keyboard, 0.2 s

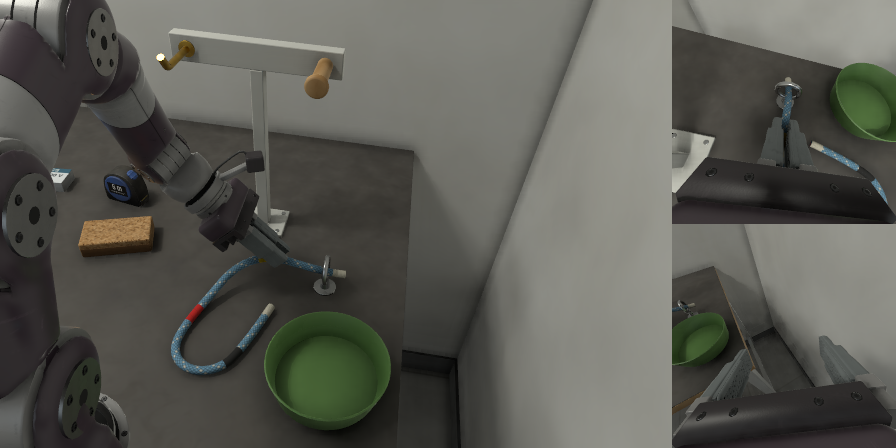R 150 485 136, 47 51 72, 85 -4 -53, 94. L -58 538 549, 70 71 -7, -10 0 -100, 10. Camera 1422, 4 65 76, 100 -6 0

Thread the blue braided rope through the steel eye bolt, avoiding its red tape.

L> d17 f4 s1 x10
